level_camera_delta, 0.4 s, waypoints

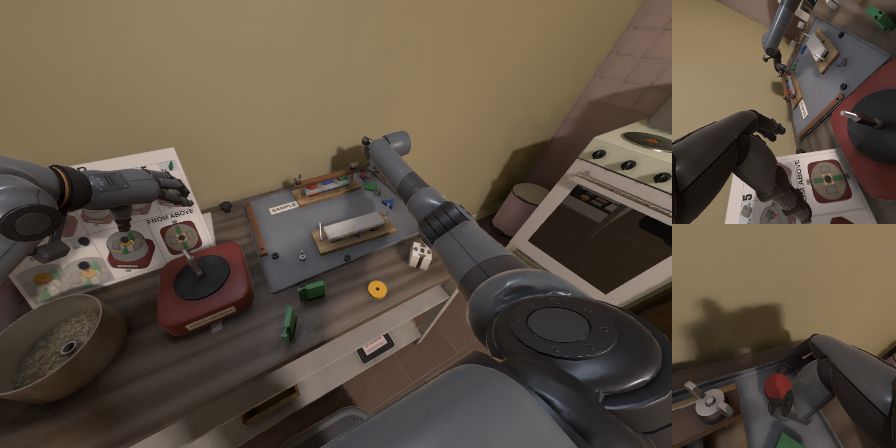R 123 489 776, -40 91 7, 31 6 95, 21, tips 16 19 124, 26 69 125, 6 43 73, -13 40 64. L -371 312 353, -30 86 42, -73 8 -67, 96, tips 17 13 122, 29 -106 123, 6 -107 125, -18 -107 121. Base. Camera 508, 0 70 71, 100 0 0

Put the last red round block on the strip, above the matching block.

R500471473500488500485t501505499i499495499m500500496r500500497 L500500500500498500500t500500500i500500500m500500500r500500500 B499500500
